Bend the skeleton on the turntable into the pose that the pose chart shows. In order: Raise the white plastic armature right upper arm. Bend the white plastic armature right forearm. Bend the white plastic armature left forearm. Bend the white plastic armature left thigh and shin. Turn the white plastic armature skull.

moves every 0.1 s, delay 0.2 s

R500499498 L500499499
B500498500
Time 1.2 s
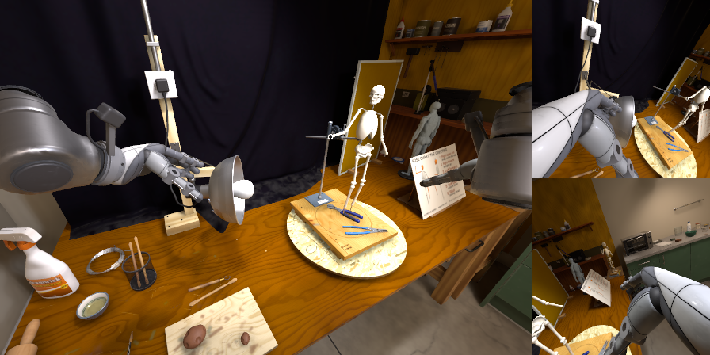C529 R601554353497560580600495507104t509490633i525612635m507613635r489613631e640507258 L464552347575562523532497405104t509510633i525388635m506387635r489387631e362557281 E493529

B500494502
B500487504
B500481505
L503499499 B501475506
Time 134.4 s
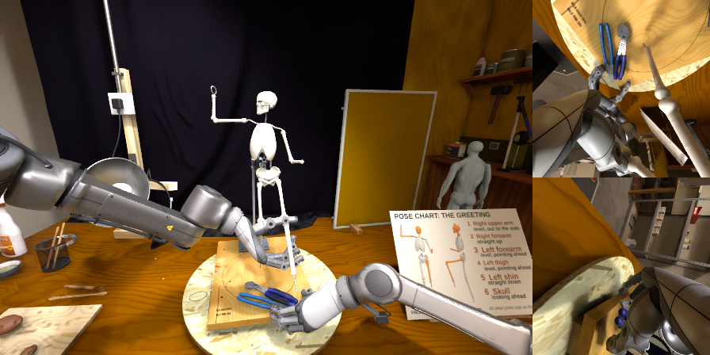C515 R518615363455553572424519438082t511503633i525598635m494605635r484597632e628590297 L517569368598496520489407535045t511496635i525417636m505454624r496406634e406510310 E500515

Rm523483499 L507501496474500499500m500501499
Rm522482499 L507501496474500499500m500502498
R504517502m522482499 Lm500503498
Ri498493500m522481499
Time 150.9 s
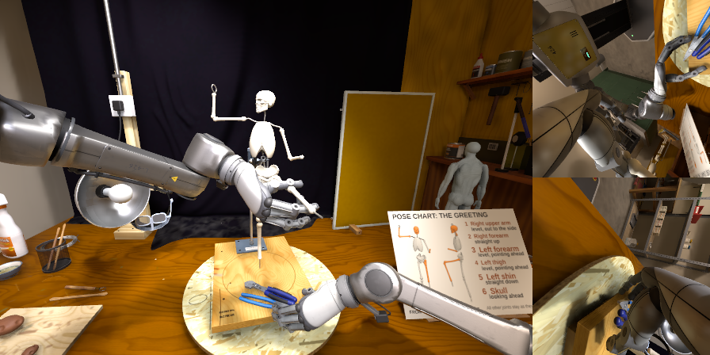C515 R518615364456552573424520439079t511504633i525598636m498601635r486597632e627590299 L519540355596517522489451587051t510504634i525417636m505456622r486421638e411497305 E500515

Rr502502499 L498515503m500496505
Rm526507500
Ri500497500 Lm500498502
hold
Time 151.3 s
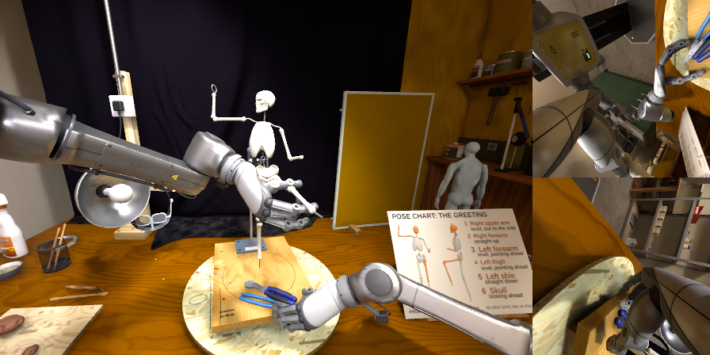C515 R518615365455552573424520439079t511504633i525597636m497600635r485597632e627590299 L518541355596520522490451587055t509507633i525417636m505455622r485424637e412496305 E500515

Rm525506500r502503500 Lm500501498
Ri499498500 L498516504
L497517505490498498500
Ri499499500m525505500 L497519505
L497520506e492520512
L496521506490498497500e490523513
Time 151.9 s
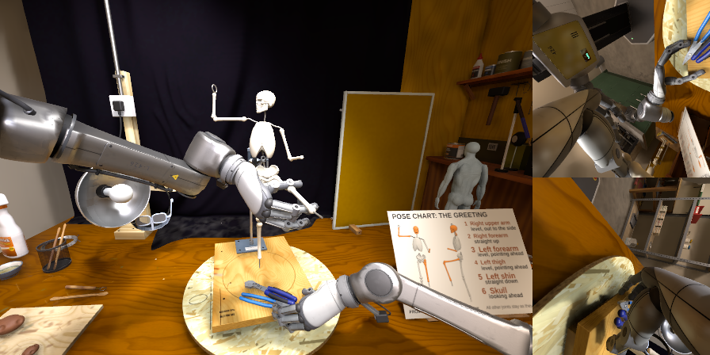C515 R518615365456552573424520439079t511504633i525597635m497600635r485597632e627590299 L518541355595520522490451586056t509507633i525417636m505453624r485425637e412495305 E500515

Rm525504501 L496522507491498497500e491521512
Ri499500500 L497523507
Rm525503501 L497524507490497497500
L499499505499500500500
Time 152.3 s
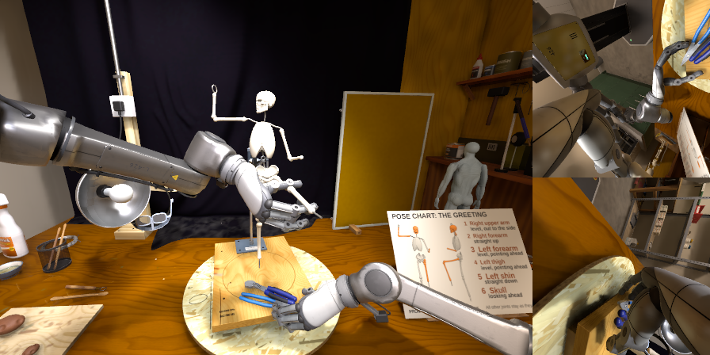C515 R518615365456552573423521439079t511504633i525597635m497600635r485597632e627590300 L518542356595521523491449586057t509509633i525417636m505453624r484427637e410497306 E500515

Ri500500501m525503501
Ri500500501m525502501 Lt505473502r500508499
Lt504480502r500514497
Lt504480502r500515497
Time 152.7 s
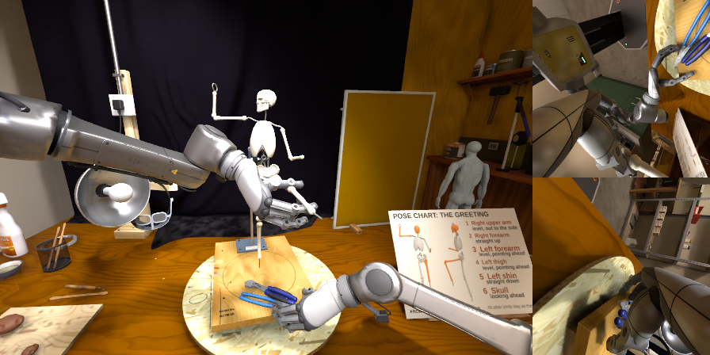C515 R518614364455552572424520438079t511504633i524598635m497600635r485597632e628590298 L518540356595522523492445583048t510499635i525417636m505453624r483423638e411496304 E500515

Ri500499500m524501502
L500502500496500498500
R501519501m524500501 L502500502500501499500
Ri501500499 L503497505504501500500
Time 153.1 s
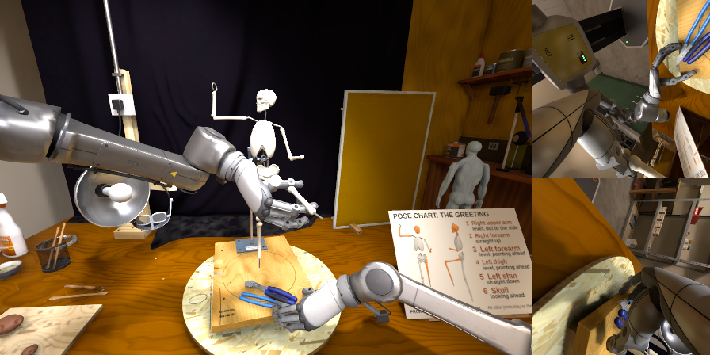C515 R518614364455552572424520438079t511504633i525599636m497600635r485597632e627590298 L518541355595521524491446584050t510501635i525417636m505453624r484425637e410496304 E500515

L505495506506501500500e507497501
Rm524501502 L506495505508501500500e507496500
L505496498508501501500t503486501m500501500e503495498
Ri499500501 L503499491507502502500t503488501m500502499e500494495
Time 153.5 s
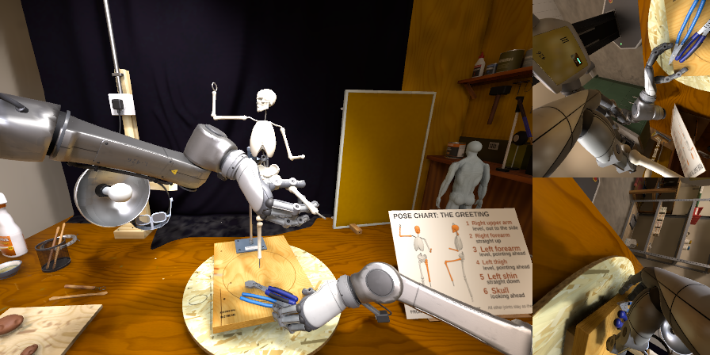C515 R518614364455552572424520438078t511504633i525598635m497598634r485596632e628590298 L519540357595519524492439579043t511494636i525417636m505453624r483425637e411496303 E500515

L501502490506502501500t503490501m500503499r499507499e499496496
L500505491504501501500t505493501m500503498r497498501e498498497
Rm524503503 L500508494t507494501m500501500r497494501e499500500
Rr501503500 L499511497499499502500
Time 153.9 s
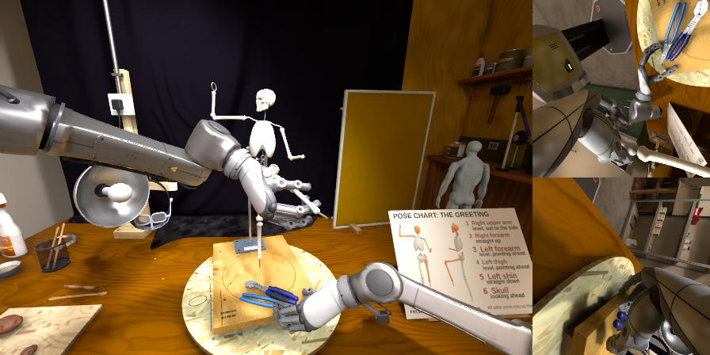C515 R518615363455552572424520438078t511504633i525599636m497597634r485596632e628590298 L520540354595518524495430571034t512485637i525417636m505454624r484435636e410493301 E500515

Rm525503503 L498513499498499502500t502488501m500498501
Rm525503502 L499518499498499502500t503483501
L499519500498499502500t503479501
L498512501
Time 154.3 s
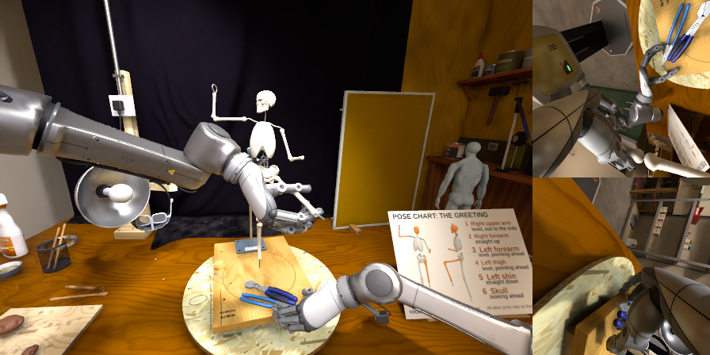C515 R518615364455552573424521438078t511504633i525599636m497598635r485597632e627590299 L520542353595520525496430571042t511494637i525417636m505455624r481429637e410493301 E500515

L500497503499500499500
L500497503
Rr502502499 Lt503481501r500505499
Rm526502501 L500503501499500499500t503486501r500508499
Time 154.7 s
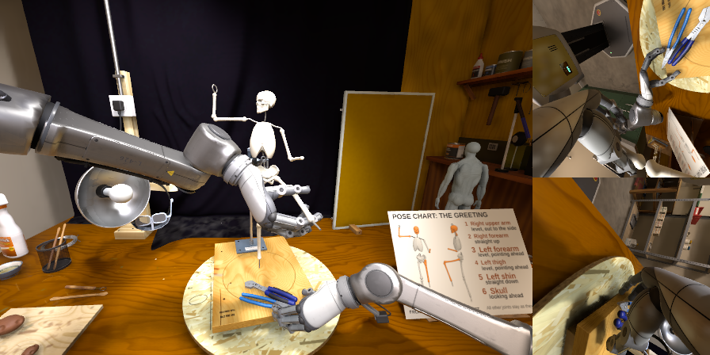C515 R518615364455552573424520438079t511504633i525598636m496599635r484597632e627590299 L520542352594522526497429571043t511494637i525417636m505453624r482426637e410492301 E500515

Lt504486501r500507499
L500505500498500500500t504485501
Rm526501501 L499512499496498502500
Ri500500499 L498518498495498503500
L498519498495499503500
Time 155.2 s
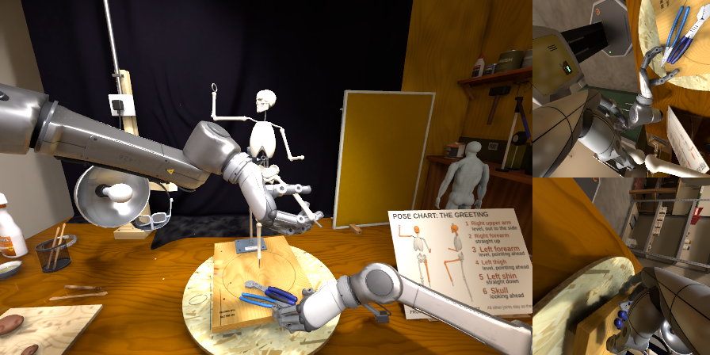C515 R518615364455552572424520438079t511504633i525599636m496599635r484597631e627590298 L520542352594521525497429570041t511493637i525417636m505453624r481426637e410492300 E500515

L498517500
Rm526500501 L499515502497499500500
Rr501502500
hold
